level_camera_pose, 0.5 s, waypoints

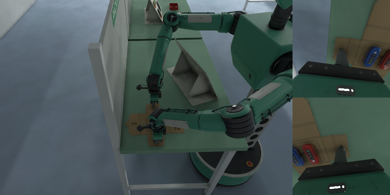R 33 966 875, -1 100 -1, -5 1 100, 0. L 45 966 609, 0 100 -1, -4 1 100, 0. Base. Camera 980, -1 72 70, 100 1 0
R508741469499600499495501600000 L511741402500600499496501600000 B500500500

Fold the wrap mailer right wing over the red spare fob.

R523742470500600499496501600001 L526742404501600499496501600000
